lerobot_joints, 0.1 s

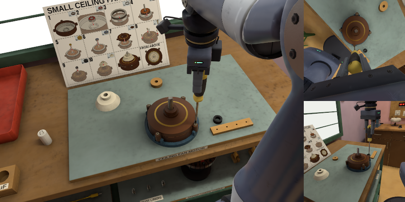R joints 21 6 98 0 75 111, 368 -117 240, 0 0 -100, 74 -67 1, 33. Torso joints 436. Base. Camera 22 190 674, 61 -31 -73, -53 -84 -8
{"j1.pos": 20.8, "j2.pos": 6.3, "j3.pos": 98.1, "j4.pos": -0.1, "j5.pos": 75.3, "j6.pos": 111.2, "grip.pos": 30, "t1.pos": 435.6, "forward.pos": 0.0, "left.pos": 0.0, "turn_left.pos": 0.0}

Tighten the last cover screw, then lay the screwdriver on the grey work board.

{"j1.pos": 20.8, "j2.pos": 6.1, "j3.pos": 98.4, "j4.pos": 0.0, "j5.pos": 75.3, "j6.pos": 84.6, "grip.pos": 22, "t1.pos": 435.7, "forward.pos": 0.0, "left.pos": 0.0, "turn_left.pos": 0.0}
